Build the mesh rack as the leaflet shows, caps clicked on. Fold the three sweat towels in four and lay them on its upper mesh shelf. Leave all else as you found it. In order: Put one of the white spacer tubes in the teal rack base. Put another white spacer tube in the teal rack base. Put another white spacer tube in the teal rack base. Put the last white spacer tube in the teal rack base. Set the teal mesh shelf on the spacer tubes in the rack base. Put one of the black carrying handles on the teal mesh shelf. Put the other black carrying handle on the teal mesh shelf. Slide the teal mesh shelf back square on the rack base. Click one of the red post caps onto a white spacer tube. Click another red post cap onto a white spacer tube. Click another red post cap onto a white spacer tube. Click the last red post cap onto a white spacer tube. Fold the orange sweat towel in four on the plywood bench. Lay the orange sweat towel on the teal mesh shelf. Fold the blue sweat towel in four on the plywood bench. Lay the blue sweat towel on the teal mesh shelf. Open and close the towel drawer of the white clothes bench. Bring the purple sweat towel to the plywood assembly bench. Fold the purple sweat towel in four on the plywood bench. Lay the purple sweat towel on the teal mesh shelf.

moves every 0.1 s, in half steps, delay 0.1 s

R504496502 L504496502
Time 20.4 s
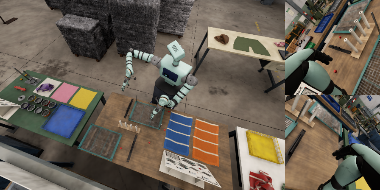C557 R457775451500600500437500422081t513490603i518589604m503590605e471722544 L535767366500600500563500578080t513510603i518411604m503410605e592779405

Le517494477
L502496501e545484441
R503496499 Le563470420
Le570454413
Le569438414
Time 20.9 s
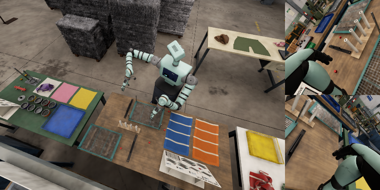C557 R457775451500600500437500422081t513490603i518589604m503590605e471721544 L535767366501600499563500578080t513510603i518411604m503410605e600776394

Le566424422
Le560414432
Le551406442
Le544400454
Le537398466
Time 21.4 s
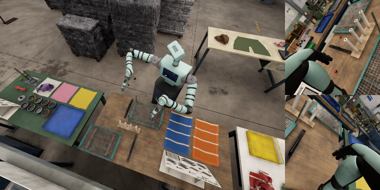C557 R457775451500600500437500422081t513490603i518589604m503590605e471722544 L535767366501600499563500578080t513510603i518411604m503410605e617754374

Le527398477
Le517406486
L504496500e507440494
Le503480499
hold
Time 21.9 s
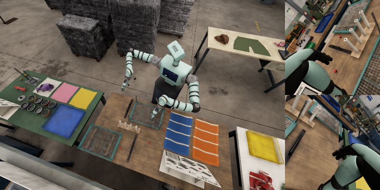C557 R457775451500600500437500422081t513490603i518589604m503590605e471722544 L535767366501600500563500578080t513510603i518411604m503410605e623730368

hold
hold
B501498502
B504490508
B508479517
B513468527
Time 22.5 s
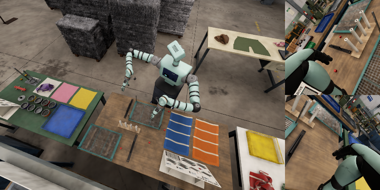C557 R456774450500600500438500421081t513490603i518589604m503590605e469721543 L536767365500600500562500579080t513510603i518411604m503410605e623729369

B518459535
B521451540
B523446545
B525443548
B525443548
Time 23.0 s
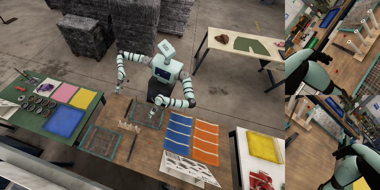C557 R437775437500600500449500414081t513490603i518589604m503590605e438722531 L528767365500600500551500586080t513510603i518411604m503410605e614729380

B524446546
B522450542
B519456537
B515465530
B510475521
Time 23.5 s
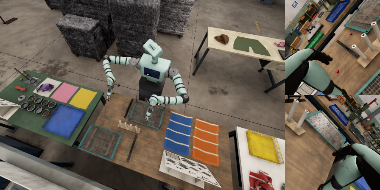C557 R417775418500600500465500406081t513490603i518589604m503590605e403722510 L519767362501600500535500594080t513510603i518411604m503410605e603729392

B505486512
hold
hold
hold
hold
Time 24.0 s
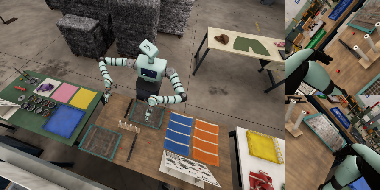C557 R415774413500600500469500405081t513490603i518589604m503590605e394721504 L518767361500600500531500595080t513510603i518411604m503410605e600729395

hold
R497500501
hold
hold
hold
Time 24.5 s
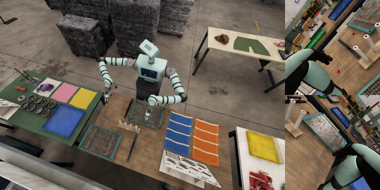C557 R414775413500600500469500405081t513490603i518589604m503590605e395722504 L517767361500600500531500595080t513510603i518411604m503410605e599729394

hold
L493502497500502500500t500495501i500505501m500505500
L482506490t500490501i500510501m500511500
L470512483500504500500t500489501i500512501m500512500
L463518475500508500500t500488500i500512500m500512500
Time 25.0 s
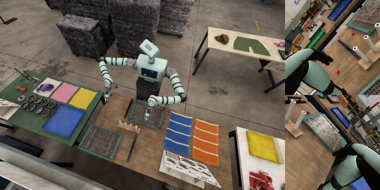C557 R414775413500600500469500405081t513490603i518589604m503590605e395722504 L516768360500600500532500595077t513506604i518417605m504415605e597730394

L457520473499508502500t500489500i500511500m500511500
L454520471499508502500i500504500m500503500
L454522471497508501500t500498500m500501500
L454522471497508501500t500498500i500501500m500501500
L454522471499508502500t501485498i500510499m500506499
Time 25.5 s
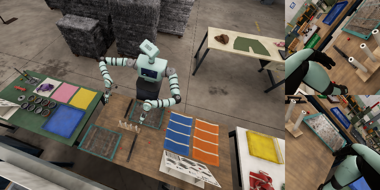C557 R414775413500600500469500405081t513490603i518589604m503590605e395721504 L503774352501600500539499592051t513492605i518429606m504427605e585735393

L455522472499508502500t500499500i500501500m500502500
L461530474497508501500t500494500i500504500m500503500
L467540479497506501500t499506500i500497500m500500501
L483550488499504502500
L496554498t500504500
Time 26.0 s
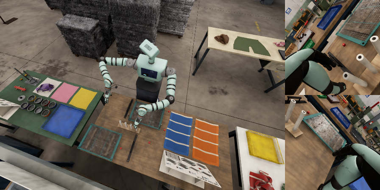C557 R414775413500600500469500405081t513490603i518589604m503590605e395721504 L491783344501600500545499589040t513486604i518434605m504432605e571740394

L504550502
L504540502
L504526502
L501514503
L501506503
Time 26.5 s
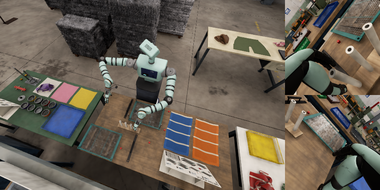C557 R414775413500600500469500405081t513490603i518589604m503590605e395721504 L491796343500600500546500589046t513490604i518432605m504431606e569747396

hold
hold
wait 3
L506494502
hold
hold
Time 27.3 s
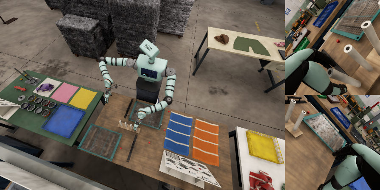C557 R414775413500600500469500405081t513490603i518589604m503590605e395721504 L491797343500600500546500589046t513490604i518432605m504431606e569748396

L503496503t500498500i500502500m500502499
Lt500494500i500505500m500506499
hold
Lt500495500i500505500m500505500
Lt500496500i500505500m500504500
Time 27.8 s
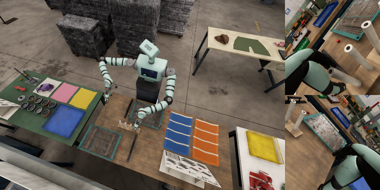C557 R414775413500600500469500405081t513490603i518589604m503590605e395721504 L491797344500600500546500589036t513485604i518436605m504436605e570748396

Lt500496500i500505500m500504500
Lt500496500i500505500m500504500
Lt500496500i500505500m500504500
Lt500496500i500505500m500504500
Lt500496500i500505500m500504500
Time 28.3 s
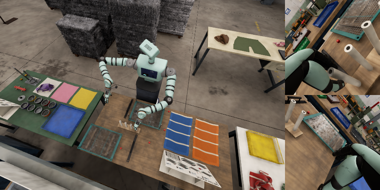C557 R414775413500600500469500405081t513490603i518589604m503590605e395721504 L491797344500600500546500589024t513480604i518443605m504442605e570748396

Lt500496500i500505500m500504500
Lt500496500i500505500m500504500
Lt500496500i500505500m500504500
Lt499500500i500501500m500504500
Lm500504501
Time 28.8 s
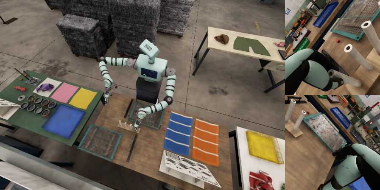C557 R414775413500600500469500405081t513490603i518589604m503590605e395721504 L491797344500600500546500589014t513476605i518449606m504448605e570748396

Lm500505500
Lt501490498i500507498m500501499
Lt502481494i499512496m500503497
Lt502481494
Lt502481493i499512495m500506497
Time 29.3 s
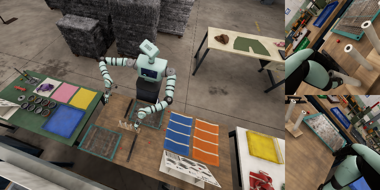C557 R414775413500600500469500405081t513490603i518589604m503590605e395721504 L491797344500600500546500589011t513474604i518451605m504450605e570748396

hold
hold
L504484502
L504468502
L503450503
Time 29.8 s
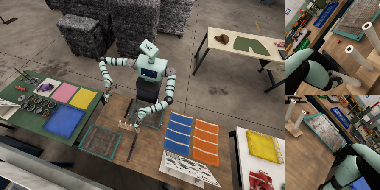C557 R414775413500600500469500405081t513490603i518589604m503590605e395721505 L491795344500600500546500589010t513473604i518451605m503450605e570747396

L501436503
L502430501
L504426502e499458493
L506424502
L512426503
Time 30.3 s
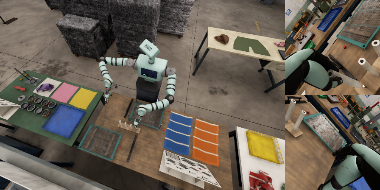C557 R414775413500600500469500405081t513490603i518589604m503590605e395721505 L491777344500600500546500589010t513473604i518451605m503450605e571739394

L527434503
L544442504
L557452505t502480493i499514495m501507497
L566462504t502478491i499516493m501508496
L569468506t503475489i499517492m501509496
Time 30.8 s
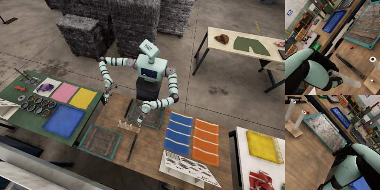C557 R414775413500600500469500405081t513490603i518589604m503590605e395721504 L501762344500600500546500589010t513473604i517451605m504450605e579730392

L569468506m500509496
L567468505
L567468505
L569468506
L569470506
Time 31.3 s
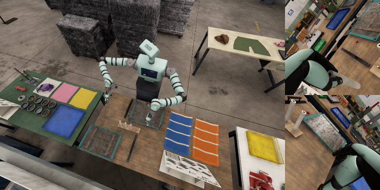C557 R414775413500600500469500405081t513490603i518589604m503590605e395721505 L519754345500600500546500589009t513473604i514451605m503450604e597727394

L569476506
L571482507
L574488506t501478492i503516494m501507497
L574494506t501477491i503517493
L574498506t500483494i502512495m501506498
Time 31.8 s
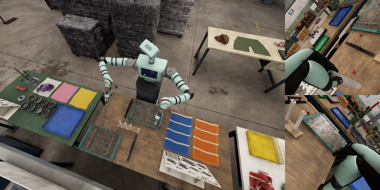C557 R414775413500600500469500405081t513490603i518589604m503590605e395721504 L539749346499600500546500589009t513473604i517452605m503450605e613724399

L569500506i498507497m500507497
L557510505i496501500m501511495
L541518505t503486495i498503499
L524518504t504484495i498507498m501514494
L513514501
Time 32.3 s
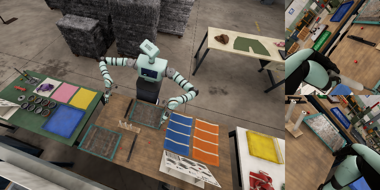C557 R415775413500600500469500405081t513490603i518589604m503590605e395722504 L554752347500600500546500589007t510471604i518455604m504447606e626724407

L506506502
L501500503
hold
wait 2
Lt505483494
hold
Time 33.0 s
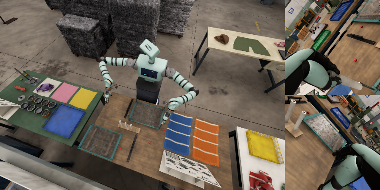C557 R414775413500600500469500405081t513490603i518589604m503590605e395722504 L555754347500600500546500589007t510472604i518456605m503448606e628725408

L499496502
hold
hold
hold
L499500502498500499500
L495502502496500498500
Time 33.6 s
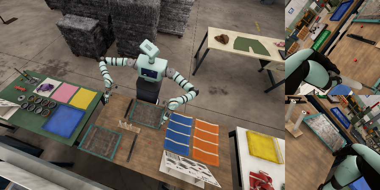C557 R414775413500600500469500405081t513490603i518589604m503590605e395722504 L555754347500600500546500589007t512472604i518456605m503449606e627725408

L493502501496500498500
L493502501496500498500
L495502502496500498500
L497502501
hold
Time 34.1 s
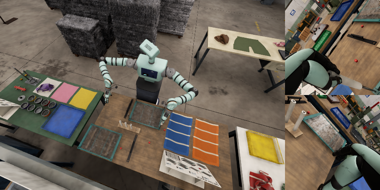C557 R414775413500600500469500405081t513490603i518589604m503590605e395722504 L553756347501600497546502589007t512472604i518456605m503449606e626726407

hold
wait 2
L501500503
L501502503
L501504503t505483493i499506497m501513493
L502506501
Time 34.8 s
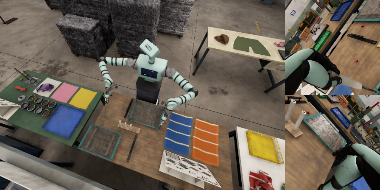C557 R414775413500600500469500405081t513490603i518589604m503590605e395722504 L553757347501600497546502589007t512472604i518456605m503449606e626726407

L502508501
L501508503t502484494
L501508503
L501508503
L501508503
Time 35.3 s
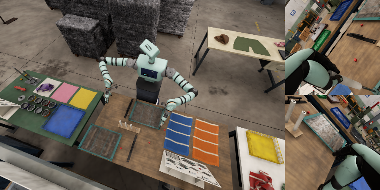C557 R414775413500600500469500405081t513490603i518589604m503590605e395722504 L553759347501600497546502589005t515471604i517455605m501450605e626728407

L501508503t499485495m503512494
L501508503
L501506503
L501504503
L502502501t501483494i500505498
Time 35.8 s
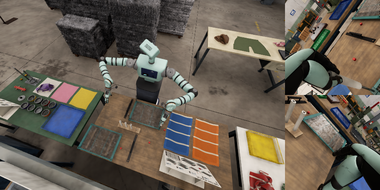C557 R414775413500600500469500405081t513490603i518589604m503590605e395722504 L553762347502600497546502589006t513472604i517456604m503449605e627729407

L502500501
hold
L501498503
hold
hold
L501506503
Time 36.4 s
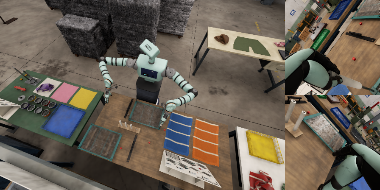C557 R414775413500600500469500405081t513490603i518589604m503590605e395722504 L553763347501600497546502589006t513472604i518457604m503449605e627729407

L501518503
L501532503
L501542503
L502548501
L501552503
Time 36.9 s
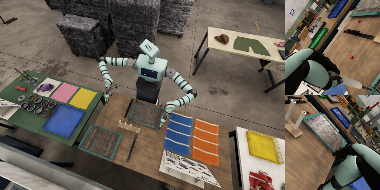C557 R414775413500600500469500405081t513490603i518589604m503590605e395722504 L553772347502600497546502589006t513472604i518457604m503449605e627733407

L501552503
L501550503
L499544502
L501534503
L502522501
